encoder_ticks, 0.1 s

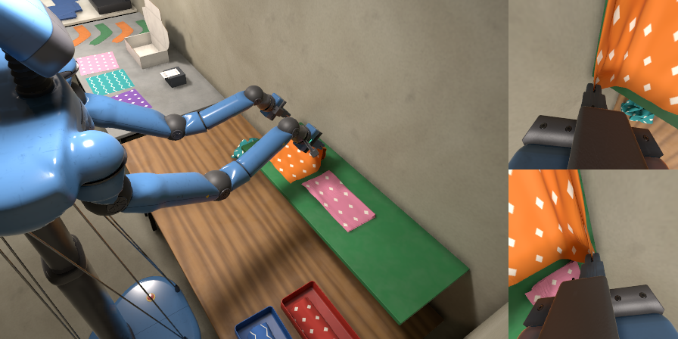R joints -9 51 58 -8 -62 -80, 854 -120 426, 74 0 -68, 68 0 74, 3. L joints -10 52 57 -8 -62 -79, 855 106 425, 74 0 -68, -68 1 -74, 3. Torso joints 845. Base. Camera 73 -854 1348, 38 58 -72, 85 -53 2
1945,2627,2710,1959,1340,1138,3,1932,2634,2696,1952,1345,1145,3,845,0,0,2048

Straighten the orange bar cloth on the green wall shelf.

1943,2615,2748,1969,1258,1132,0,1931,2624,2730,1964,1265,1137,0,845,0,0,2048
